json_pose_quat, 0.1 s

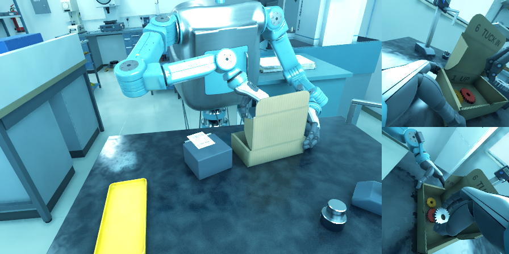R 439 -40 112, -1 -1 -100, 68 73 -1, 43, tips 15 16 124, 21 73 125, 5 75 125. L 476 84 41, -2 -91 -41, -100 3 0, 96, tips 14 22 118, 21 -117 118, 4 -114 121. Base. Camera 1023 -439 477, -84 25 -48, 32 94 -8
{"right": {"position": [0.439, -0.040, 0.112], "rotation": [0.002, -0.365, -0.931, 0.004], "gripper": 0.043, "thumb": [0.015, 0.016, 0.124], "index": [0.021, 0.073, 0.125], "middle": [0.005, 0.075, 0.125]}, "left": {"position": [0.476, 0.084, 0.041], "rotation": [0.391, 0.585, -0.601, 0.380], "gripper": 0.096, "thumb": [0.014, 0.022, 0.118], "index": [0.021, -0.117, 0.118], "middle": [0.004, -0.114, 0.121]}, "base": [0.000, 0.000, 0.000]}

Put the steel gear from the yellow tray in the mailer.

{"right": {"position": [0.459, -0.014, 0.080], "rotation": [0.001, -0.363, -0.932, 0.002], "gripper": 0.028, "thumb": [0.016, 0.032, 0.122], "index": [0.021, 0.062, 0.123], "middle": [0.005, 0.069, 0.123]}, "left": {"thumb": [0.014, 0.020, 0.119], "index": [0.021, -0.115, 0.118], "middle": [0.004, -0.112, 0.121]}}
